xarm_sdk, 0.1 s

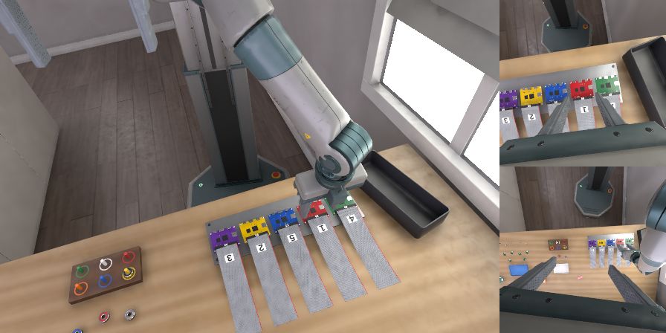R 623 -72 513, 0 0 -100, 0 100 0, 128. L 592 237 59, -24 -5 -97, -20 98 0, 62. Camera 1012 109 678, -68 -2 -73, 8 99 -11
right.set_servo_cartesian([622.9, -71.8, 512.5, -180.0, -0.1, 180.0])
right.set_gripper_position(850)
left.set_servo_cartesian([592.4, 237.3, 59.2, 179.9, -14.4, -168.3])
left.set_gripper_position(412)

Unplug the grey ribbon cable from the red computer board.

right.set_servo_cartesian([622.7, -71.4, 513.0, -179.9, 0.0, 180.0])
left.set_servo_cartesian([593.4, 235.1, 58.2, 180.1, -14.3, -168.4])
